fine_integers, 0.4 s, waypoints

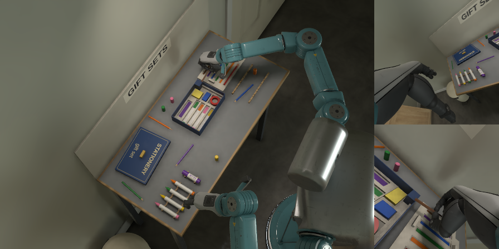R 612 -451 58, 0 0 -100, 94 -33 0, 0, tips 18 37 106, 20 53 108, 6 45 64. L 471 188 325, 0 0 -100, -100 0 0, 96, tips 15 12 123, 21 -106 124, 4 -106 125. Base. Camera 350 541 1799, 15 -38 -91, -97 -23 -7
61239,-45131,5751,25650,18133,10,0,1771,3669,10604,1955,5292,10783,621,4458,6450,47081,18814,32536,22208,-22215,7,9600,1521,1200,12309,2117,-10567,12423,410,-10621,12529,0,0,0

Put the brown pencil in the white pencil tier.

62298,-51628,2263,25618,18085,23,0,1839,3893,10458,1999,4965,10597,621,4460,6439,47093,18820,32541,22211,-22215,-2,9600,1521,1200,12309,2117,-10567,12423,410,-10621,12529,-5,1,0
